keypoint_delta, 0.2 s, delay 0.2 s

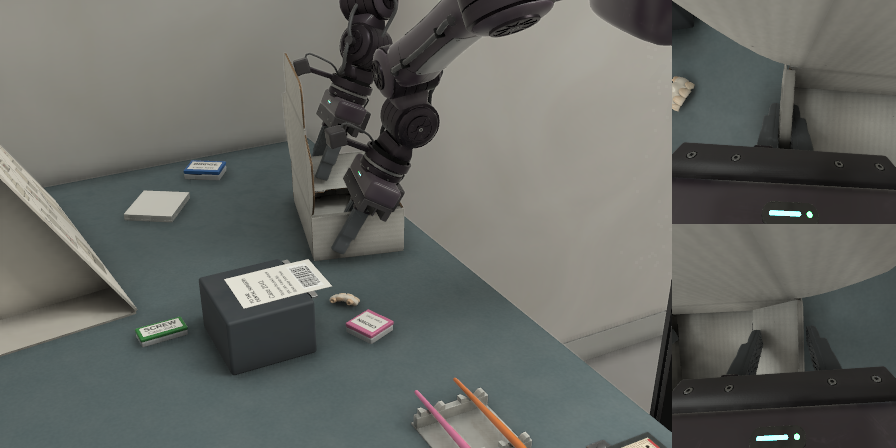R -44 550 1304, -39 90 -20, -23 11 97, 50. L -13 588 1112, -49 87 -8, -18 -1 98, 9. Base. Camera 614, -1 45 89, 100 3 0

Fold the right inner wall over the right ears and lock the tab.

R505533490470501548485485503 L501511500498497494497497503 B500500500
